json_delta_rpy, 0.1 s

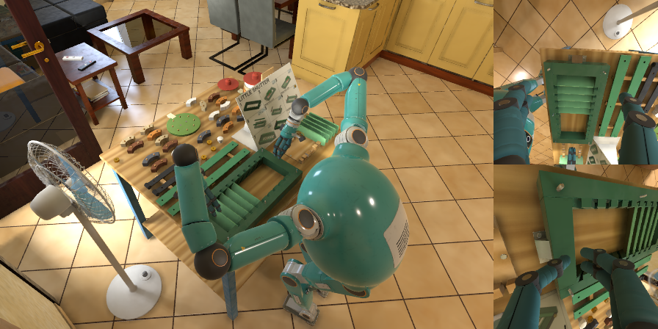R 361 -142 96, 7 47 -88, 10 87 47, 14, tips 0 -16 146, 12 15 147, -12 15 146. L 411 329 244, -2 -10 -99, 99 -11 -1, 126, tips 0 75 145, 12 -74 147, -12 -74 147. Base. Camera -82 760 1122, 38 -55 -74, -82 -57 0

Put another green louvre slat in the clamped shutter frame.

{"right": {"position": {"x": -2.7, "y": -23.5, "z": 0.3}, "rotation": {"roll": -2.4, "pitch": 0.4, "yaw": 0.0}}}
